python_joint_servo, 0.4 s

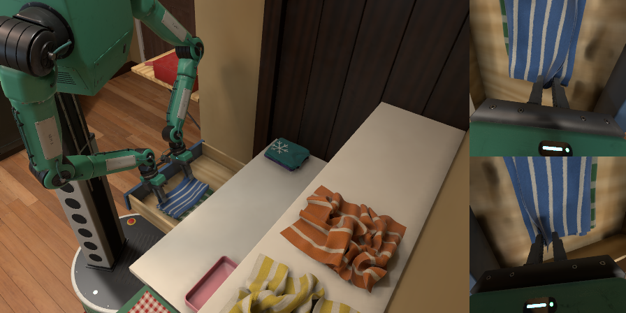R joints -12 0 -59 70 -35 -65 8, 205 29 718, 33 -15 -93, 85 -39 36, 17. L joints 30 36 -115 87 -16 -41 2, 279 182 724, 35 -20 -91, -78 47 -41, 17. Torso joints 925. Base. Camera 649 -884 1812, -12 75 -66, 98 18 3
right.servo_j([-0.214, 0.000, -1.029, 1.223, -0.611, -1.137, 0.144])
right.gripper.move(0.017)
left.servo_j([0.516, 0.628, -2.006, 1.519, -0.278, -0.711, 0.031])
left.gripper.move(0.017)
torso.move(0.925)
base.move(0.000, 0.000, 0.000)

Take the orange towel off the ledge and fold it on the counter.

right.servo_j([-0.230, 0.005, -1.034, 1.260, -0.617, -1.163, 0.135])
right.gripper.move(0.018)
left.servo_j([0.531, 0.647, -2.028, 1.564, -0.283, -0.735, 0.041])
left.gripper.move(0.018)
